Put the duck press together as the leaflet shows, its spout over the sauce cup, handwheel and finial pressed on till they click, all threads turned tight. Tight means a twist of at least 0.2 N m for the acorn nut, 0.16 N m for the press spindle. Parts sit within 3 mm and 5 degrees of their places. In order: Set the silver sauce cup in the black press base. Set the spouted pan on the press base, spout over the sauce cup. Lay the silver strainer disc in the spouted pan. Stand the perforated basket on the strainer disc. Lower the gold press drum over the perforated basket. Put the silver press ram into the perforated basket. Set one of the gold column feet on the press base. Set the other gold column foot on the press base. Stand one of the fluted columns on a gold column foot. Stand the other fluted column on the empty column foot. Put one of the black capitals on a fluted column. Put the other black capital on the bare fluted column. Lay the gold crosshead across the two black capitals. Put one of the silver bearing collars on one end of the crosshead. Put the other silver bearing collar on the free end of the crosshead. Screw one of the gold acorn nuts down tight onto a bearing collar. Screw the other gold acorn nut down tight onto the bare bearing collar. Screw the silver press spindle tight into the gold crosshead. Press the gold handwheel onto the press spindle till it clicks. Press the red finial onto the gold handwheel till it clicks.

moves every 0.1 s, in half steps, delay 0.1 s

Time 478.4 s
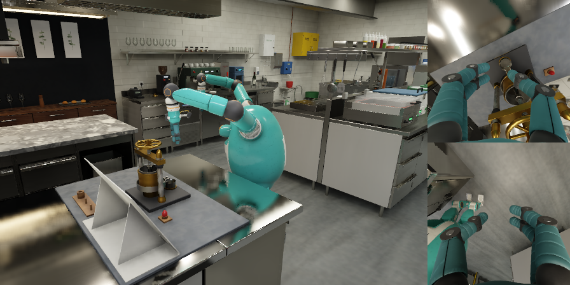C518 R476606786500600500494500600037t500472645i512526647m488527647e543564812 L454602569507600502526500403031t500524645i512476646m488476646e521565554

L493462403497482503500
L492468401497480505500e495488507
L492474399497480505500
L491484397495478505500
L491498397495478503500
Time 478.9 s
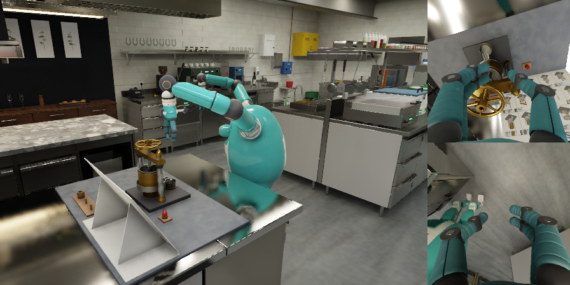C518 R476606786500600500494500600037t500472645i512526647m488527647e544564812 L453593543503600502543501410031t500524645i512476646m488476646e518563556

L492514399495476505500
L490528402493474506500
L492546408493474506500
L492562418495476505500
L493578430495476505500
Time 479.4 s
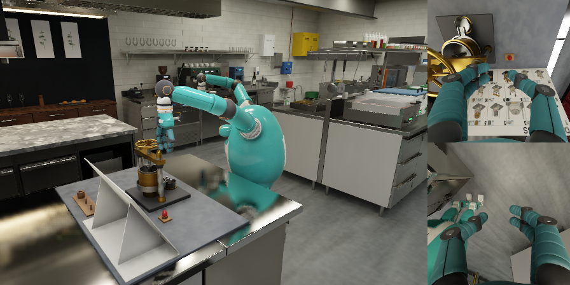C518 R476606786500600500494500600037t500472645i512526647m488527647e544564812 L451603515498600498564500423031t500524645i512476646m488476646e510566558

L493586442493476506500
L496592454493476506500
L498596466495478503500
L499600478497478503500
L497596486497480505500
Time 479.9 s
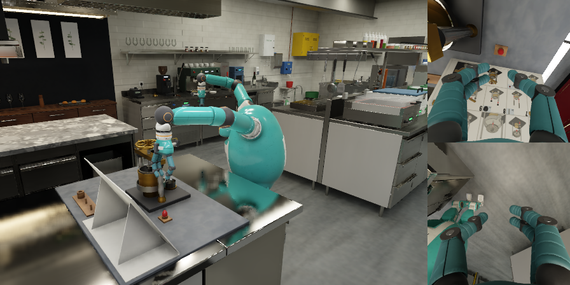C518 R476606786500600500494500600037t500472645i512526647m488527647e544564812 L450625503496600493578499437031t500524645i512476646m488476646e511575553

L498584492497488503500
L500570498498496502500
L500552500
L500536500
L500518500500500500500
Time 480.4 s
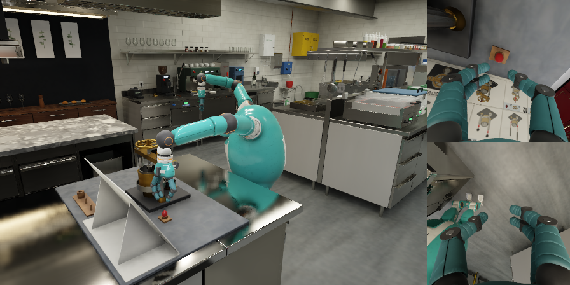C518 R476606786500600500494500600037t500472645i512526647m488527647e544564812 L450645502494599491583500444031t500524645i512476646m488476646e513579551

hold
hold
L502510500
L502522500
L504532499
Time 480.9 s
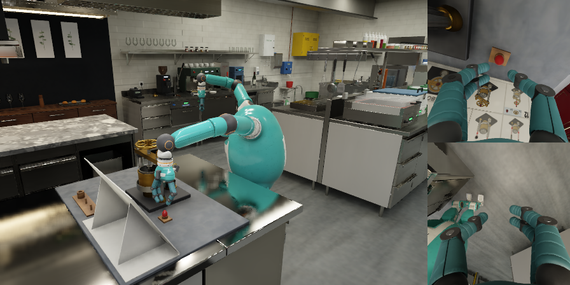C518 R476606786500600500494500600037t500472645i512526647m488527647e544564812 L450648502495599491583499444031t500524645i512476646m488476646e513580551

L502538500
L502538500
L500536500
L500528500
L500520500
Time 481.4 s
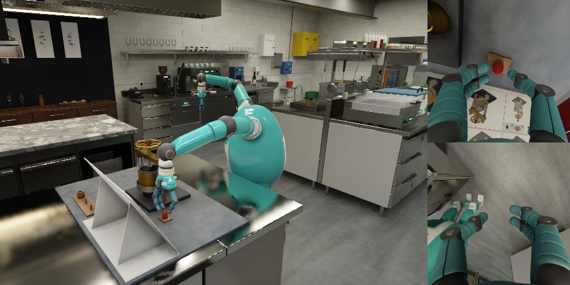C518 R476606786500600500494500600037t500472645i512526647m488527647e544564812 L451657502495599491583499444031t500524645i512476646m488476646e512582551

L500510500
hold
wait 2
Lt500496500i500504500m500504500
hold
Lt500496500i500504500m500504500
